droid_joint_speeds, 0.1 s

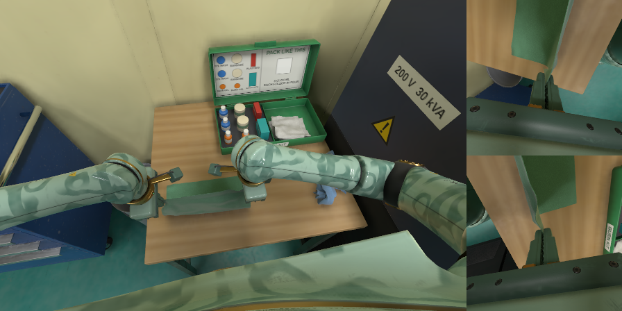R joints 39 29 -69 117 79 -124 29, 344 -108 142, 15 -4 -99, 99 -4 16, 2. L joints 58 41 -90 119 75 -94 18, 355 141 141, 17 -5 -98, -99 3 -17, 2. Torso joints 442. Base. Head -11 56. Camera 105 -14 687, 55 -11 -83, -20 -98 0

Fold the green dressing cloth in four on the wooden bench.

[0.03, -0.07, 0.10, -0.34, 0.06, 0.20, -0.31, 0.96, 0.05, -0.08, 0.09, -0.40, 0.34, 0.17, -0.43, 0.96, 0.000, 0.000, 0.000, 0.00, 0.00, 0.00]
